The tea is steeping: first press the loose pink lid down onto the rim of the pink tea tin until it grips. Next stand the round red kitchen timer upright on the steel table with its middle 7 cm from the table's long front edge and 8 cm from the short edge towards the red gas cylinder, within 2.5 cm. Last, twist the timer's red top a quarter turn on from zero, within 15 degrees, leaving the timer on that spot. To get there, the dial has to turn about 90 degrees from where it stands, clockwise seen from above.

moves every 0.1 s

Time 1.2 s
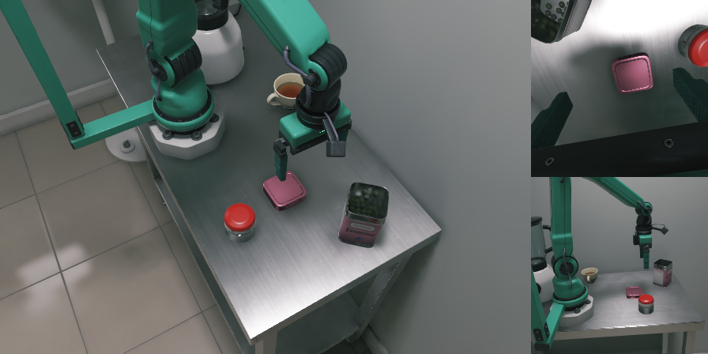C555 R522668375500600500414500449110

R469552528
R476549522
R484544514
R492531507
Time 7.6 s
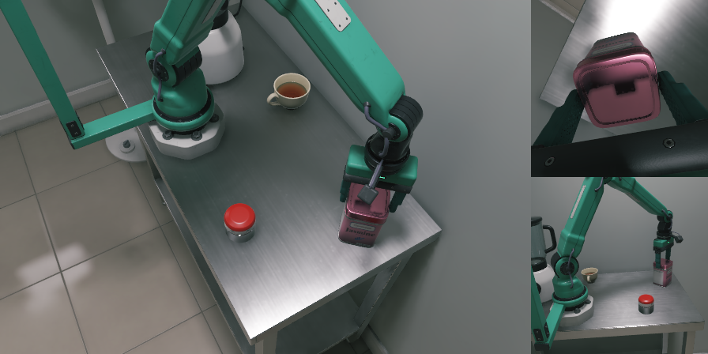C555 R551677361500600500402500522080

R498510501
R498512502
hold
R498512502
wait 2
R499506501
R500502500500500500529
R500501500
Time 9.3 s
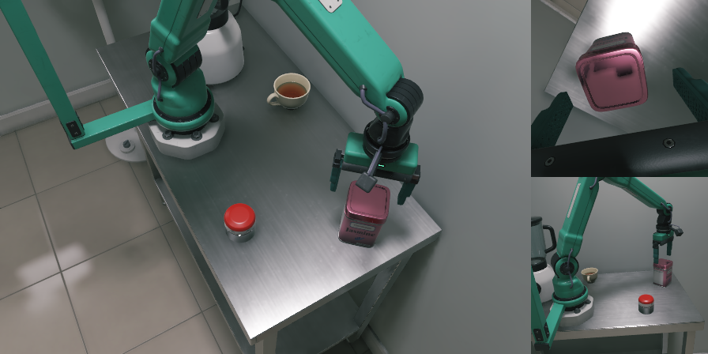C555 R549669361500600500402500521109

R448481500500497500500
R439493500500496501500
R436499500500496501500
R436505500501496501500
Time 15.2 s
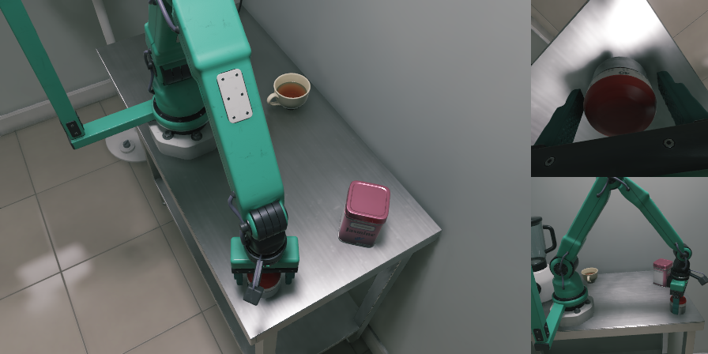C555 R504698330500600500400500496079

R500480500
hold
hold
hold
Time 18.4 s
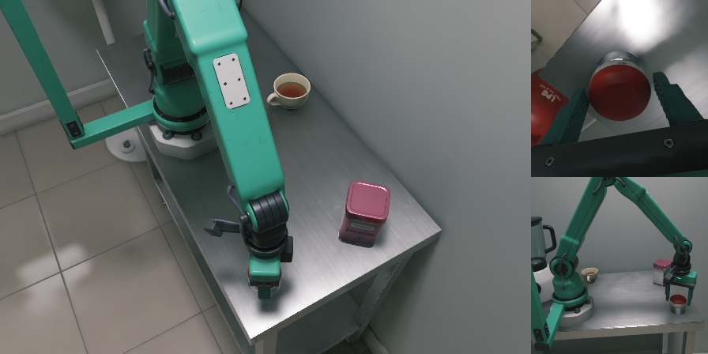C555 R504693331500600500500500600081

hold
R500497500500500500524
R500485500
R500470500
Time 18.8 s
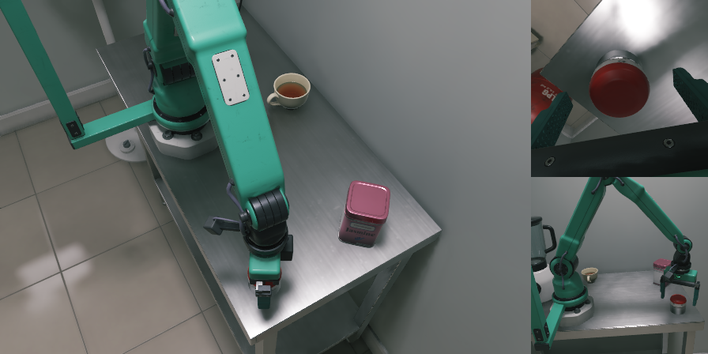C555 R504690331500600500500500600110

R500455500
R500447500
R500448500
R500455500
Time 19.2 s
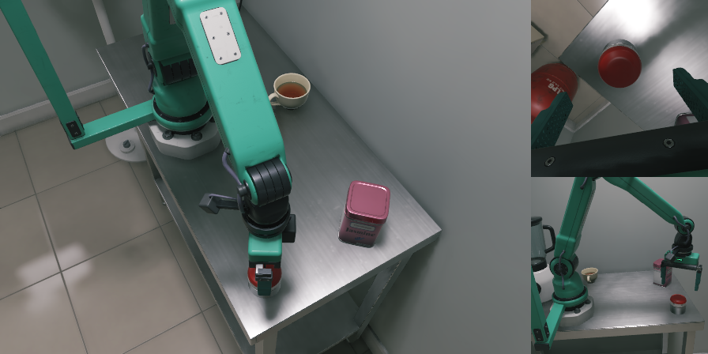C555 R504673330500600500500500600110

R500471500
hold
R500496500
hold
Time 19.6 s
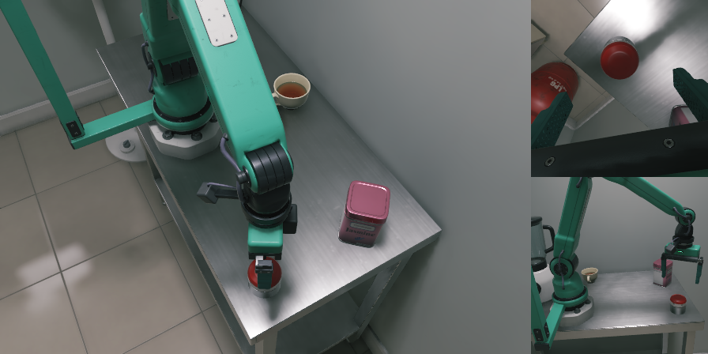C555 R504668330500600500500500600110

hold
hold
hold
hold
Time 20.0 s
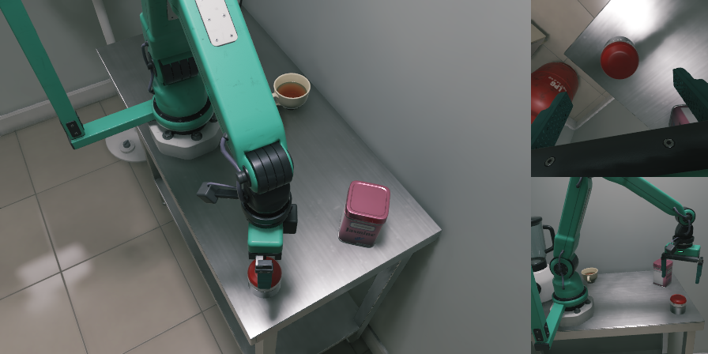C555 R504668330500600500500500600110

hold
hold
hold
hold
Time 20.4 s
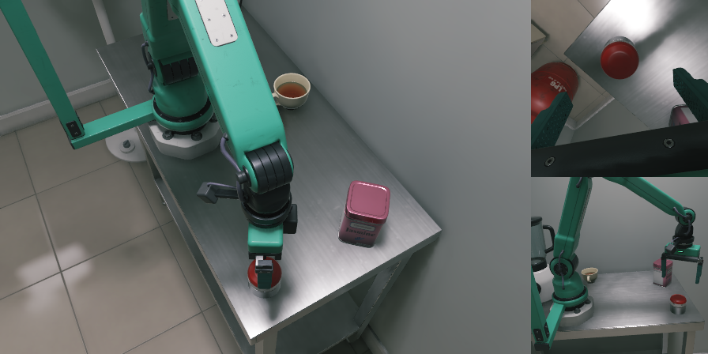C555 R504668330500600500500500600110

done
